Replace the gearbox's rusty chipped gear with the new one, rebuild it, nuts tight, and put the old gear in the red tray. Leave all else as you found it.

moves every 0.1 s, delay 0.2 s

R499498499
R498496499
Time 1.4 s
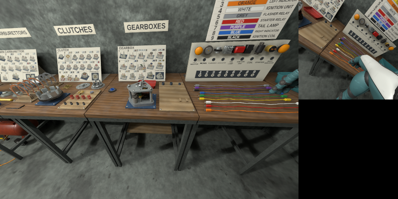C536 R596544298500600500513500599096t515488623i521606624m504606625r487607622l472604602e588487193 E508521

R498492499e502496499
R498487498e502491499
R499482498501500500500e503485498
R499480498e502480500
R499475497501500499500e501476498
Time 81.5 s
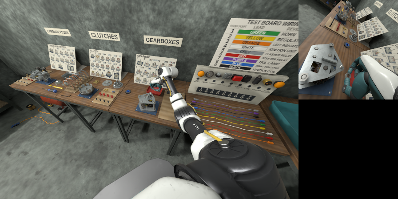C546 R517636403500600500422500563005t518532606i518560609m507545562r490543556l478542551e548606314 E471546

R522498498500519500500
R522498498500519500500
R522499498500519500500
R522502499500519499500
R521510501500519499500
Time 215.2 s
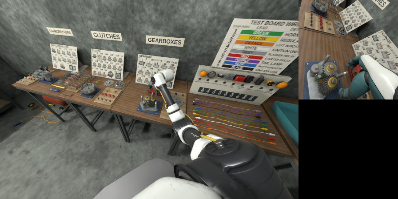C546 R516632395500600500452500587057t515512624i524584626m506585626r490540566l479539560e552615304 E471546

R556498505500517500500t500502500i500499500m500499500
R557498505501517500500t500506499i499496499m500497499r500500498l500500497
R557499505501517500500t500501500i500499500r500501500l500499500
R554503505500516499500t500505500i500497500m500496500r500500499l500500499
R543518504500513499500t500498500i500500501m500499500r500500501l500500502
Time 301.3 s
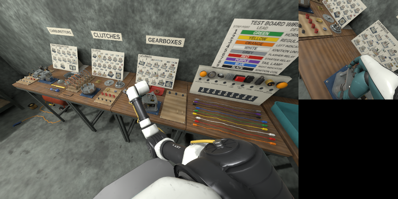C546 R486640384500600501482499598051t515501624i517592625m507543574r490540566l478539560e514621290 E471546

Ri498498500
R500498498
Ri498497501
Ri498496501
R501499498
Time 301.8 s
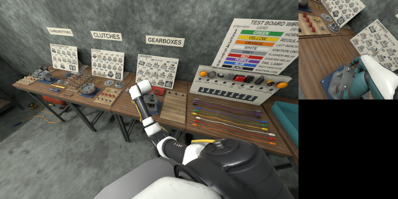C546 R487640385500600501482499598053t515501624i515595625m507543574r490540566l478539560e515622290 E471546

R503499497i499495500
R505499496
R506499494i500494500
R505499493i500493501
R503499492i500492501
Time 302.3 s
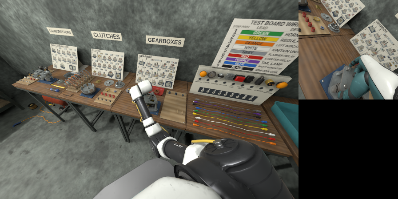C546 R488640384500600501482499598053t515501624i514596625m507543574r490540566l478539560e516622290 E471546

R501499491i501491501
R499499491i502490501
R497500491
R495501492i503492501
R493501493
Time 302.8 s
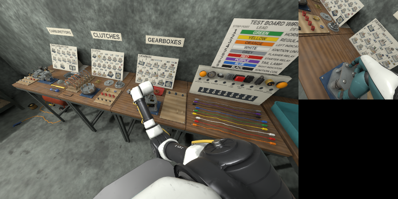C546 R490639381501600502483498598051t515501624i513591625m507543574r490540566l478539560e516624288 E471546

R492500494i504496501
R491499497i503501501
R493498499i501505500
R494497500i499506500
R495497500i499507499
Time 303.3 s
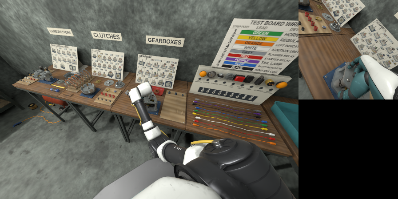C546 R487640380501600501482499598048t515501624i516586626m507543574r490540566l478539560e514623287 E471546

R495497502i499508499
R495498504i499509499
R495498505i499510499
R498499506i499511498
R501499506i499508498
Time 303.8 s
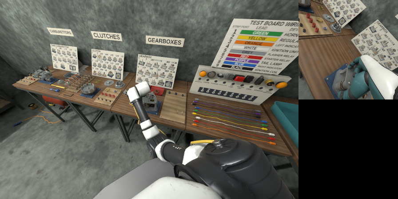C546 R484639381500600501482499598050t515501624i516590626m507543574r490540566l478539560e512622288 E471546

R503498505i499504499
R503498502i500498501
R504498501i500495501
R504499501
R505500501i500495501
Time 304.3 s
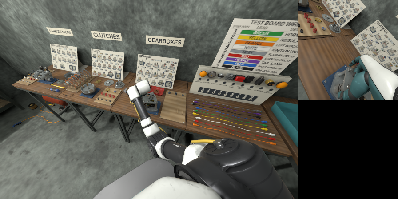C546 R486639384500600501482499598054t515501624i515597625m507543574r490540566l478539560e513622290 E471546

R506500499i500495501
R506499497
R506499496i500494501
R505499494i500493500
R504499492i499492500
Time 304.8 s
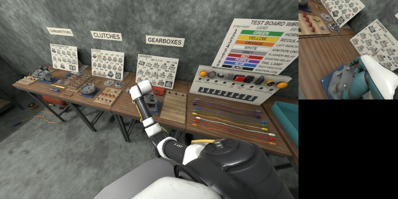C546 R488640384500600501482499598053t515501624i516596625m507543574r490540566l478539560e516622290 E471546

R501499491i500491501
R499501491i500491501
R498501492
R496501492
R494501492i502490502
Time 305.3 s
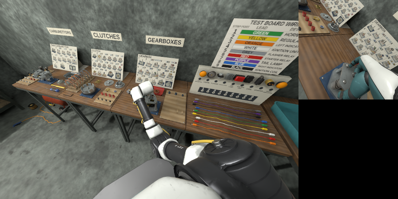C546 R489639382500600502483498598053t515501624i513595625m507543574r490540566l478539560e516624288 E471546

R493500492i504488502
R492499493i505487502
R499498499500500500500i506484502
R500498499i507483503
Ri506483502
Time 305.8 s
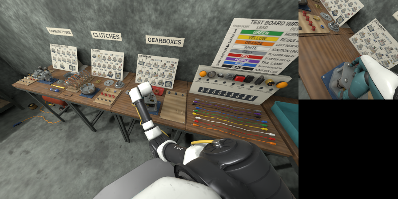C546 R488639380501600502484498599054t515501624i511598624m507543574r490540566l478539560e514624286 E471546

Ri505484502
Ri505483501
hold
R497499496i504482501
R500497500
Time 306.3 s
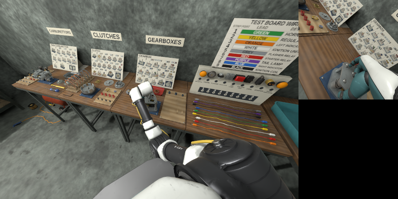C546 R489639381501600503485497599053t515501624i515595625m507543574r490540566l478539560e515624286 E471546

R504494505i504482501
R506487505500497500500
R506483503500495500500
R510487505500492500500i498509500
R515494509500489500500i497514500
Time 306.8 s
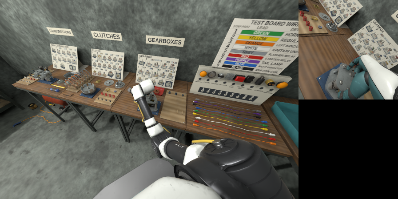C546 R492635384501600503481498598044t515501624i519577626m507543574r490540566l478539560e518622291 E471546

R520498513500486500500i497513499
R523498515500484500500
R525497515500483500500
R525497514500482500500i499501500
R523498513500483500500
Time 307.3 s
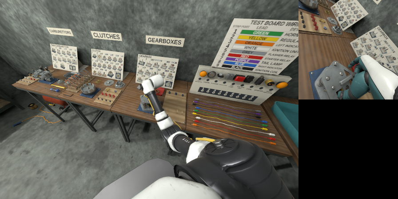C546 R504634392501600502454498589051t515501624i516592625m507543574r490540566l478539560e534620299 E471546

R521499512500485500500
R516503509500489500500
R510508505500493500500
R507509499500496500500
R506507494
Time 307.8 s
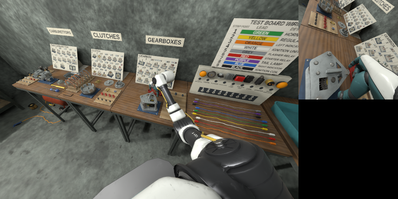C546 R512637397501600502437499577051t515501624i515592625m507543574r490540566l478539560e546614305 E471546

R509503495
R513501498
R514500496
R511501491i500493501
R504501486i501492501
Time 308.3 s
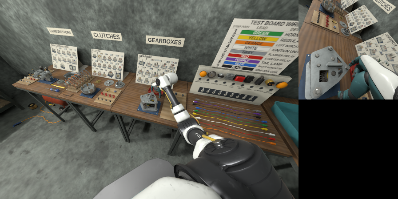C546 R517638395501600503436498577054t515501624i514598624m507543574r490540566l478539560e553615304 E471546

R497501484i502490501
R488500486i503491502
R480499489i504493502
R482497498i501501500
R489498506i500503499
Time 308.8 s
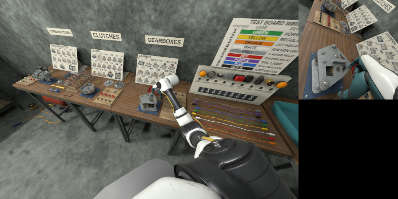C546 R513638390501600502436499577049t515501624i515587626m507543574r490540566l478539560e552618301 E471546

R498499511i500507499
R507500513i500505500
R513499511i499503500
R515499506
R515499498i497496500
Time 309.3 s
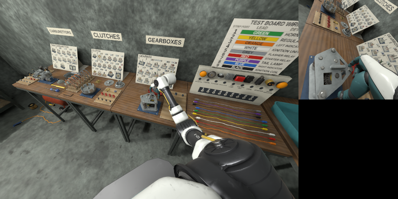C546 R515639396501600502436499577054t515501624i517598625m507543574r490540566l478539560e550615304 E471546

R511499491i498493501
R504499486i499491501
R497499484i501490502
R488499485i503490502
R481499489
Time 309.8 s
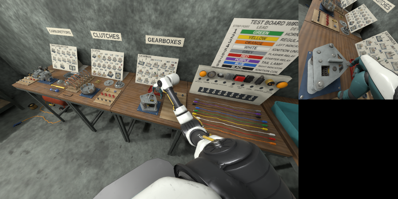C546 R517639393501600503437499577052t515501624i511594625m507543574r490540566l478539560e555616301 E471546

R482498498i503499500
R489498506i501503500
R498499511i501506499
R506500513
R507499509
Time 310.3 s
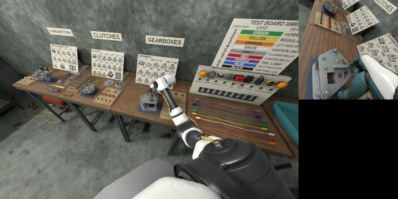C546 R512639393501600502436499577050t515501624i516590626m507543574r490540566l478539560e549617302 E471546

Ri498502500
R503498500i497499500
Ri497498500
Ri497496500
hold
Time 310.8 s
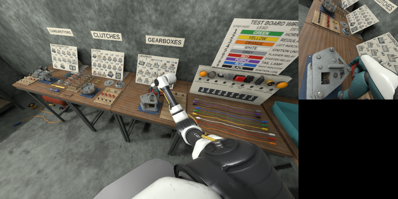C546 R513639396501600502436499577053t515501624i516596625m507543574r490540566l478539560e549615304 E471546

Ri498494501
hold
Ri499493501
Ri499492501
hold
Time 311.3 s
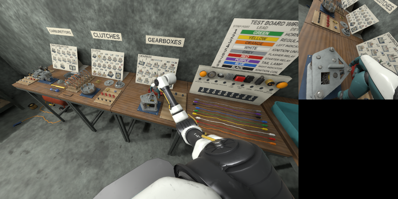C546 R513639396501600502436499577053t515501624i514596625m507543574r490540566l478539560e549615304 E471546

R504498498i499491501
R509498499i500491501
R513498499i500490501
R513499494i500489501
R509500488i501489501
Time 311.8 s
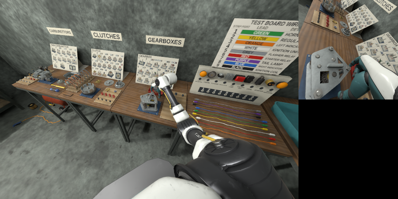C546 R517639396501600502436499577053t515501624i513595625m507543574r490540566l478539560e552615304 E471546

R502501484i502490501
R493499485i502496500
R486497489i501505500
R484497494i500507500
R486498501i500507500
